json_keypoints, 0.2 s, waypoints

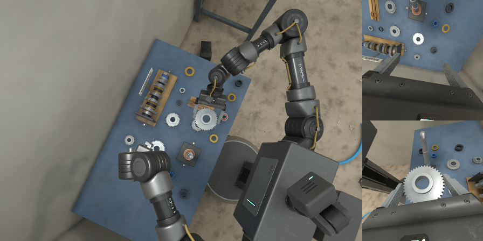R 412 -169 276, -14 75 -65, 98 18 0, 100. L 572 95 404, 0 0 -100, 0 100 0, 110. Camera 467 -16 1231, 5 -10 -99, -91 -41 0
{"right": {"points": [429.1, -259.0, 353.6, 353.1, -180.0, 276.1, 471.4, -158.1, 275.8]}, "left": {"points": [571.8, 95.1, 523.6, 571.8, 160.3, 403.7, 571.8, 30.3, 403.5]}}

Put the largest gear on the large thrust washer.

{"right": {"points": [436.5, -164.9, 398.5, 358.8, -91.7, 321.6, 462.3, -61.4, 321.5]}, "left": {"points": [571.5, 96.1, 523.9, 571.4, 161.1, 404.0, 571.5, 31.1, 403.9]}}
